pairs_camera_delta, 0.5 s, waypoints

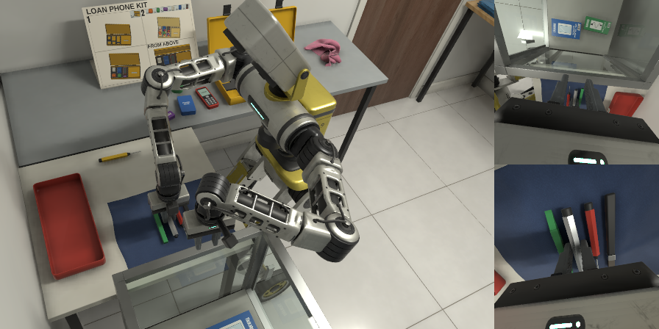R -240 162 1310, -13 64 75, 90 -24 36, 17. L -99 189 1037, -13 64 75, -93 18 -32, 32. Base. Camera 1152, 13 -64 -76

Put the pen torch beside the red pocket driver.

R: position x=-1 y=+6 z=+7 rotation rx=-0.1 ry=-0.1 rz=-0.1 grip=-8 | L: position x=+0 y=+0 z=+1 | base forward=+0 left=+0 turn_left=+0.0
